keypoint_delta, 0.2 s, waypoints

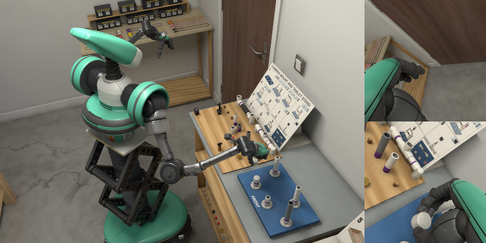R 248 1153 1007, 3 100 2, 70 -3 72, 21, tips 15 29 124, 24 64 125, 6 66 125, -10 43 56, -22 42 51. L -167 991 1739, 0 100 0, -63 0 -77, 96, tips 15 12 123, 21 -106 124, 4 -106 125, -13 -107 122, -28 -104 102. Base. Camera 1298, -5 66 75, 100 7 0

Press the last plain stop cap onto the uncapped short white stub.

R512497444511500509491501486t502515496i499493498m500493497r500500500l501499501 L500500500 B500500500
